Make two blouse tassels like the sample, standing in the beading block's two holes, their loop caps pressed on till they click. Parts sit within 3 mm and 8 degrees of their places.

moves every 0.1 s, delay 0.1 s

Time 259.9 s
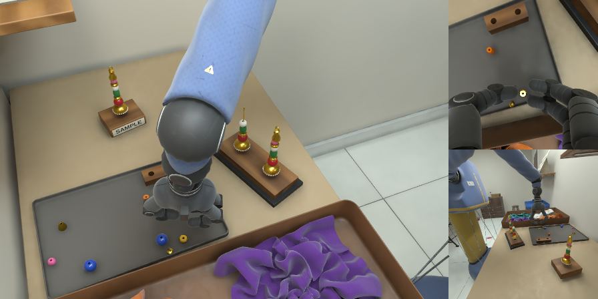C549 R480696370491597524600509502015t500480659i515517660m485518660e527559435

R501502499
R501498499
R502498499500500500500
R500499499
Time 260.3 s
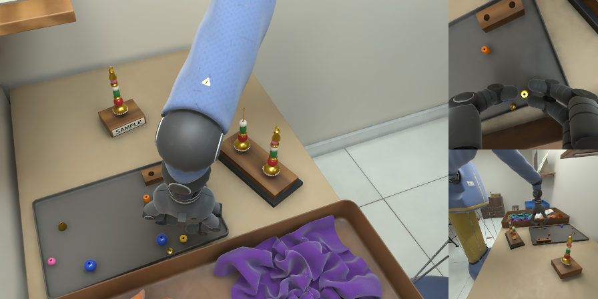C549 R479699370491597524599510498015t500480659i515517660m485518660e526562434

R494502500
R489504500
R490508499
R494512499
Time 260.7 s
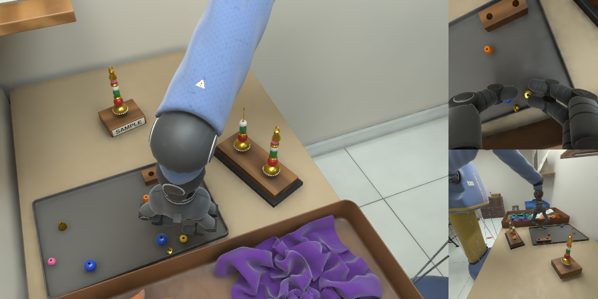C549 R476701370491597524599510497015t500480659i515517660m485518660e526564432

R499513499
R500511500
R500507502
R499502505
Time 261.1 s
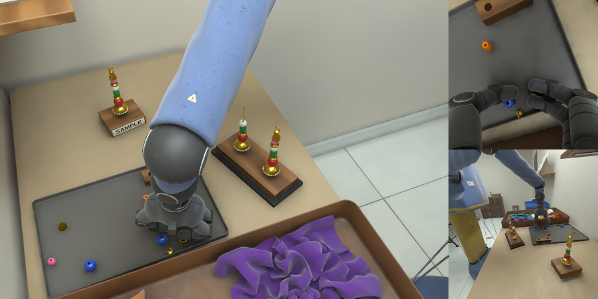C549 R475707370491597524599510497014t500480659i515517660m485516658e525568432

R498501507
R498501507m500503503
R498501507m500504504e500500500
R498501507
